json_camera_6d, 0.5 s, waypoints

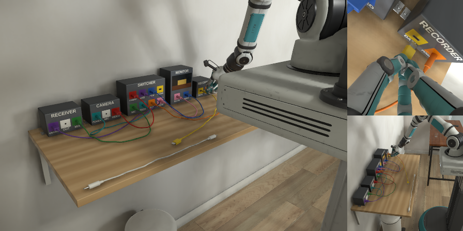R 173 -125 1275, -46 51 73, 84 -2 54, 2, tips 0 -8 149, 1 2 147, 3 10 152, -7 7 149, -10 -6 148. Base. Camera 1336, 1 -93 -38
{"arm": {"position": [0.173, -0.125, 1.275], "rotation": [-0.288, -0.861, 0.420, 0.840, -0.016, 0.542], "gripper": 0.002, "thumb": [0.000, -0.008, 0.149], "index": [0.001, 0.002, 0.147], "middle": [0.003, 0.010, 0.152], "ring": [-0.007, 0.007, 0.149], "little": [-0.010, -0.006, 0.148]}, "base": [0.000, 0.000, 0.000]}

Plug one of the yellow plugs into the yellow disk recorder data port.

{"arm": {"position": [0.167, -0.127, 1.277], "rotation": [-0.347, -0.853, 0.390, 0.848, -0.108, 0.519], "gripper": 0.055, "thumb": [0.000, 0.027, 0.123], "index": [-0.040, 0.013, 0.109], "middle": [-0.025, -0.035, 0.106], "ring": [0.022, -0.029, 0.109], "little": [0.030, 0.011, 0.110]}, "base": [0.000, 0.000, 0.000]}
